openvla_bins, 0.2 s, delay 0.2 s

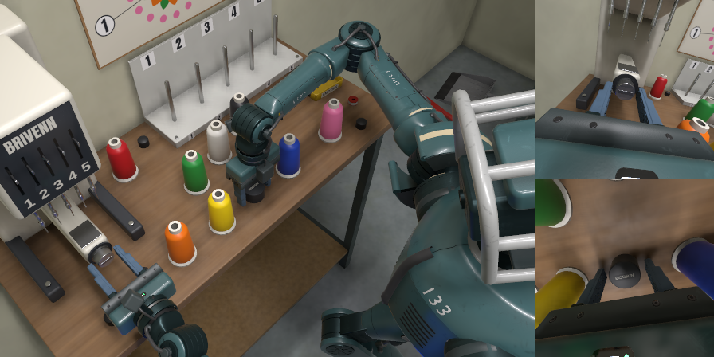R -30 26 1096, 0 61 79, 70 -56 44, 66. L -279 145 871, -70 -56 43, 71 -56 42, 42. Base. Camera 901, 0 -61 -79

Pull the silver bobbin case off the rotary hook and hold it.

128 128 128 128 128 128 153 128 128 128 128 128 128 96 128 128 128
